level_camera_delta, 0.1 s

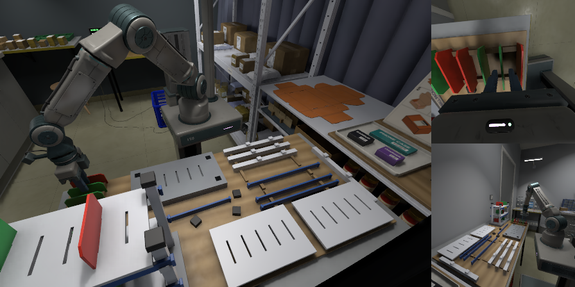R -449 521 429, 0 100 1, -34 0 94, 24. Base. Camera 1420, -1 63 78, 100 1 0

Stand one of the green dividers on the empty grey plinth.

R500520499501501500500
